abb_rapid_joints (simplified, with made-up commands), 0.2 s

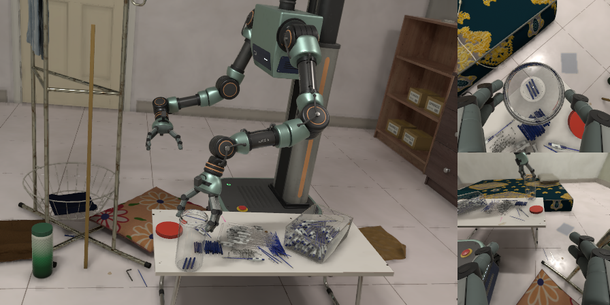R joints 15 -1 60 64 -83 -13, 480 -16 165, 0 90 -44, 100 0 0, 114, tips 0 -66 146, 12 65 147, -12 65 147. L joints -4 44 81 29 -60 131, 461 583 160, 32 28 -91, 66 -75 0, 99, tips 0 59 146, 12 -57 147, -12 -57 147. Torso joints 443. Camera 763 1795 862, -28 -89 -35, -96 25 13
T_ROB_R: MoveAbsJ [14.8,-1.3,60.2,63.6,-82.6,-13.4], v10, fine, tool0;
T_ROB_R: g_MoveTo 113.9;
T_ROB_R: Set_thumb [0.0,-66.3,145.5];
T_ROB_R: Set_index [11.5,64.8,146.7];
T_ROB_R: Set_middle [-11.5,64.8,146.7];
T_ROB_L: MoveAbsJ [-4.1,44.5,81.1,29.1,-59.8,130.9], v10, fine, tool0;
T_ROB_L: g_MoveTo 98.7;
T_ROB_L: Set_thumb [0.0,59.2,145.7];
T_ROB_L: Set_index [11.5,-56.7,146.8];
T_ROB_L: Set_middle [-11.5,-56.7,146.8];
Set_torso [442.8];

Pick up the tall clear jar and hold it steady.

T_ROB_R: MoveAbsJ [14.8,-1.3,60.1,63.6,-82.6,-13.5], v10, fine, tool0;
T_ROB_R: g_MoveTo 114.3;
T_ROB_R: Set_thumb [0.0,-66.6,145.0];
T_ROB_R: Set_index [11.5,65.5,146.5];
T_ROB_R: Set_middle [-11.5,65.5,146.5];
T_ROB_L: MoveAbsJ [-3.3,43.6,79.7,28.4,-59.1,130.1], v30, fine, tool0;
T_ROB_L: g_MoveTo 91.7;
T_ROB_L: Set_thumb [0.0,56.2,145.7];
T_ROB_L: Set_index [11.5,-51.7,146.8];
T_ROB_L: Set_middle [-11.5,-51.7,146.8];
